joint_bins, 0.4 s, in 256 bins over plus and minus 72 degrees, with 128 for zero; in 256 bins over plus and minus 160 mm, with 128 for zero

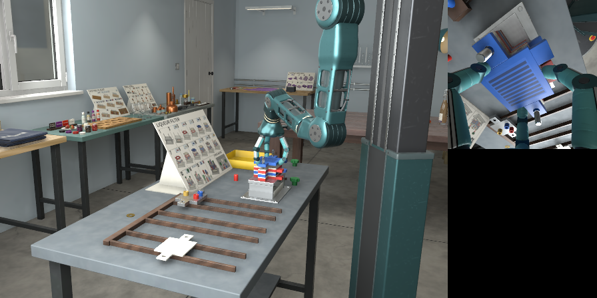R joints 67 -3 116 -15 -76 -158, 186 -320 931, 0 0 -100, 1 100 0, 83, tips 0 -57 152, 35 20 152, -45 26 152. Torso joints 799. Base. Camera 523 1178 1316, -11 -97 -22, -99 11 1

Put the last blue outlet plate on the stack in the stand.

128 127 126 128 131 129 118 128 111 132 146 136 137 106 138 136 128 128 128 128
